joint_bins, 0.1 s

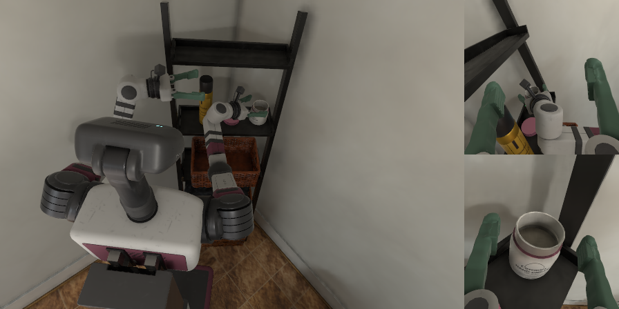R joints 50 -3 55 -63 -72 -109, 659 -273 1212, 61 -73 -29, -77 -64 0, 96. L joints 55 11 98 -108 69 -20, 488 -52 1432, 34 -94 -3, -94 -34 3, 100. Torso joints 930. Camera -183 -171 2012, 58 -2 -81, 9 -99 10

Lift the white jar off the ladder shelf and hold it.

130 132 120 129 133 134 245 128 128 128 128 128 128 255 128
